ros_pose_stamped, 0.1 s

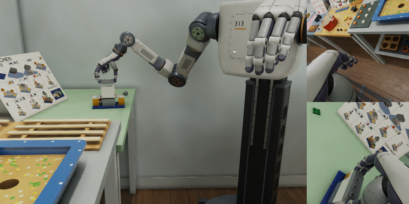R 233 -658 901, 1 0 -100, 72 -70 0, 58, tips 15 11 124, 24 84 125, 6 84 125, -10 42 56, -22 42 51. L 592 199 1086, 0 0 -100, -100 0 0, 96, tips 15 12 123, 21 -106 124, 4 -106 125, -13 -107 122, -28 -104 102. Base. Camera 1113 363 1150, -74 -62 -26, -64 77 -1
right_pose: {position: {x: 0.2332, y: -0.6585, z: 0.9009}, orientation: {x: -0.922, y: -0.388, z: -0.005, w: 0.000}}
right_gripper: {position: 0.0582}
right_thumb: {thumb_x: 0.0151, thumb_y: 0.0106, thumb_z: 0.1243}
right_index: {index_x: 0.0239, index_y: 0.0836, index_z: 0.1253}
right_middle: {middle_x: 0.0063, middle_y: 0.0840, middle_z: 0.1250}
right_ring: {ring_x: -0.0100, ring_y: 0.0422, ring_z: 0.0560}
right_little: {little_x: -0.0220, little_y: 0.0423, little_z: 0.0509}
left_pose: {position: {x: 0.5917, y: 0.1988, z: 1.0855}, orientation: {x: 0.707, y: -0.707, z: 0.000, w: 0.001}}
left_gripper: {position: 0.0960}
left_thumb: {thumb_x: 0.0150, thumb_y: 0.0120, thumb_z: 0.1231}
left_index: {index_x: 0.0211, index_y: -0.1057, index_z: 0.1242}
left_middle: {middle_x: 0.0040, middle_y: -0.1062, middle_z: 0.1253}
left_ring: {ring_x: -0.0126, ring_y: -0.1069, ring_z: 0.1215}
left_little: {little_x: -0.0281, little_y: -0.1044, little_z: 0.1022}
base: {forward: 0.0000, left: 0.0000, turn_left: 0.000}

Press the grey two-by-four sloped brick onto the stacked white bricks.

right_pose: {position: {x: 0.2291, y: -0.6597, z: 0.8964}, orientation: {x: -0.922, y: -0.388, z: -0.003, w: 0.001}}
right_gripper: {position: 0.0436}
right_thumb: {thumb_x: 0.0168, thumb_y: 0.0337, thumb_z: 0.1205}
right_index: {index_x: 0.0229, index_y: 0.0712, index_z: 0.1242}
right_middle: {middle_x: 0.0060, middle_y: 0.0741, middle_z: 0.1237}
right_ring: {ring_x: -0.0105, ring_y: 0.0417, ring_z: 0.0567}
right_little: {little_x: -0.0214, little_y: 0.0419, little_z: 0.0511}
left_pose: {position: {x: 0.5922, y: 0.1990, z: 1.0852}, orientation: {x: 0.707, y: -0.707, z: 0.000, w: 0.001}}
base: {forward: 0.0001, left: 0.0001, turn_left: 0.000}
